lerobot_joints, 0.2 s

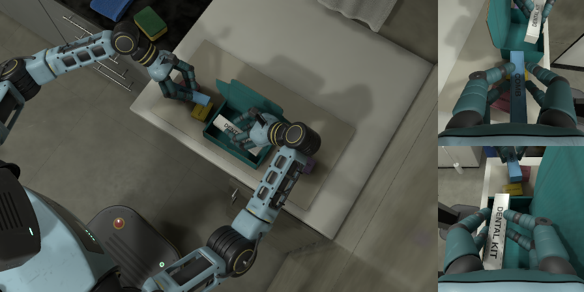R joints 59 17 -28 55 82 -99 14, 586 -101 929, -11 73 -67, 99 14 0, 19, tips 19 -39 131, 19 -4 122, -19 -3 124, -19 -45 132. L joints 54 39 -50 87 95 -62 46, 577 74 928, 22 -75 -62, -96 -28 0, 15, tips 19 30 131, 19 -1 127, -19 -8 129, -19 33 131. Torso joints 644. Base. Camera 251 -322 2045, 22 19 -96, 67 -75 0
{"right_j1.pos": 59.1, "right_j2.pos": 17.4, "right_j3.pos": -27.6, "right_j4.pos": 54.6, "right_j5.pos": 82.1, "right_j6.pos": -98.5, "right_j7.pos": 13.8, "right_grip.pos": 17, "right_thumb_x.pos": 18.6, "right_thumb_y.pos": -38.8, "right_thumb_z.pos": 130.9, "right_index_x.pos": 18.6, "right_index_y.pos": -3.9, "right_index_z.pos": 122.4, "right_middle_x.pos": -18.6, "right_middle_y.pos": -2.7, "right_middle_z.pos": 124.3, "right_ring_x.pos": -18.6, "right_ring_y.pos": -45.0, "right_ring_z.pos": 132.2, "left_j1.pos": 53.9, "left_j2.pos": 38.9, "left_j3.pos": -49.6, "left_j4.pos": 86.9, "left_j5.pos": 94.9, "left_j6.pos": -62.2, "left_j7.pos": 46.1, "left_grip.pos": 14, "left_thumb_x.pos": 18.6, "left_thumb_y.pos": 30.3, "left_thumb_z.pos": 131.2, "left_index_x.pos": 18.6, "left_index_y.pos": -1.0, "left_index_z.pos": 126.9, "left_middle_x.pos": -18.6, "left_middle_y.pos": -7.7, "left_middle_z.pos": 128.9, "left_ring_x.pos": -18.6, "left_ring_y.pos": 32.6, "left_ring_z.pos": 131.1, "t1.pos": 643.9, "forward.pos": 0.0, "left.pos": 0.0, "turn_left.pos": 0.0}

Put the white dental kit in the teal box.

{"right_j1.pos": 59.1, "right_j2.pos": 17.5, "right_j3.pos": -27.6, "right_j4.pos": 54.4, "right_j5.pos": 82.1, "right_j6.pos": -98.5, "right_j7.pos": 13.7, "right_grip.pos": 17, "right_thumb_x.pos": 18.6, "right_thumb_y.pos": -39.0, "right_thumb_z.pos": 131.1, "right_index_x.pos": 18.6, "right_index_y.pos": -4.2, "right_index_z.pos": 122.2, "right_middle_x.pos": -18.6, "right_middle_y.pos": -5.8, "right_middle_z.pos": 122.6, "right_ring_x.pos": -18.6, "right_ring_y.pos": -41.9, "right_ring_z.pos": 132.4, "left_j1.pos": 53.9, "left_j2.pos": 38.9, "left_j3.pos": -49.6, "left_j4.pos": 86.9, "left_j5.pos": 94.9, "left_j6.pos": -62.2, "left_j7.pos": 46.1, "left_grip.pos": 14, "left_thumb_x.pos": 18.6, "left_thumb_y.pos": 30.2, "left_thumb_z.pos": 131.2, "left_index_x.pos": 18.6, "left_index_y.pos": -0.9, "left_index_z.pos": 127.0, "left_middle_x.pos": -18.6, "left_middle_y.pos": -3.3, "left_middle_z.pos": 126.9, "left_ring_x.pos": -18.6, "left_ring_y.pos": 27.7, "left_ring_z.pos": 130.3, "t1.pos": 643.9, "forward.pos": 0.1, "left.pos": 0.0, "turn_left.pos": 0.0}
